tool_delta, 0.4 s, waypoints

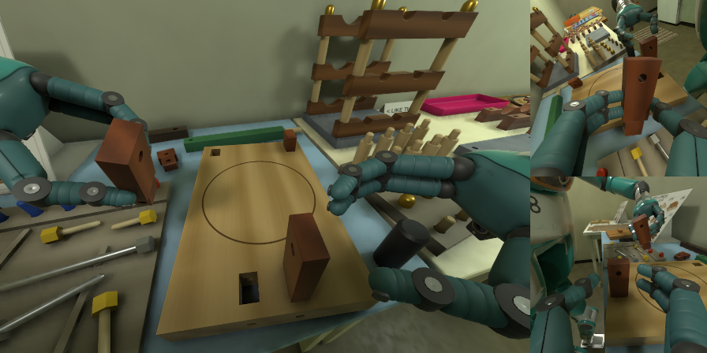R 76 119 77, -97 22 -9, -10 -3 99, 51, tips 0 -35 145, 12 33 146, -12 33 146. L -132 102 160, 87 49 8, -12 37 -92, 32, tips 0 49 146, 12 -1 141, -12 1 138. Base. Head 0 40. Camera 243, 0 64 77, 100 0 0

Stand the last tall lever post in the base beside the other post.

R500500500500500500501t500500500i500500500m500500500 L562547577506543456485t500470496i500508495m500525479 B500500500 E500500
